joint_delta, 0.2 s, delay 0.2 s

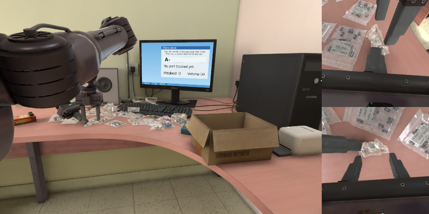R joints 109 20 -119 73 -71 20 -34, 601 -140 44, 8 2 -100, -5 -100 -2, 54. L joints 80 -7 -127 16 6 79 -100, 630 -100 15, -29 -79 -55, -94 34 1, 0. Torso joints 540. Camera -236 -384 321, 96 -10 -26, -10 -99 1

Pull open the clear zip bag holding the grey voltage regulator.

R500500500499500500500500 L499499499498499500499500
